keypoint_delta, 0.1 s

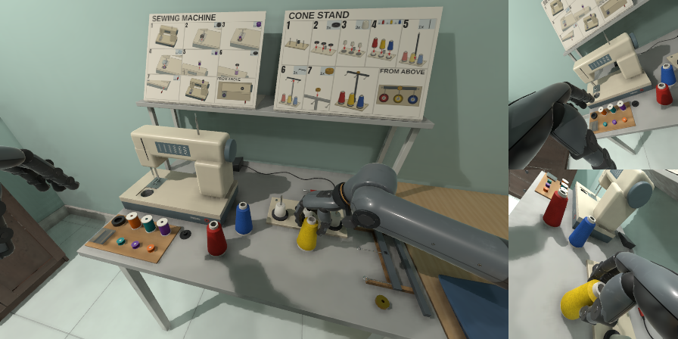R 160 444 374, 1 100 0, -73 1 68, 38, tips 17 19 124, 26 74 125, 6 72 125, -13 40 67. L -315 209 204, 4 100 6, 13 5 -99, 96, tips 17 13 122, 29 -106 123, 6 -107 125, -18 -107 121. Base. Head -3 34. Camera 528, 0 56 83, 100 0 0

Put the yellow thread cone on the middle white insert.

R500500500489501510511500489t501513497i500495498m500496497r500500498 B500500500
